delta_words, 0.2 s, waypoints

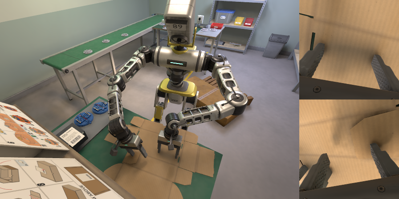R -73 692 373, 39 91 -15, -85 42 32, 70. L 76 714 389, -7 98 -20, -94 0 34, 81. Base. Camera 730, -2 66 75, 100 3 0

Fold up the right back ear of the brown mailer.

R right 2 down 6 near 2 tipaway 0 close 1 L right 1 down 7 tipaway 0 open 1 B500500500
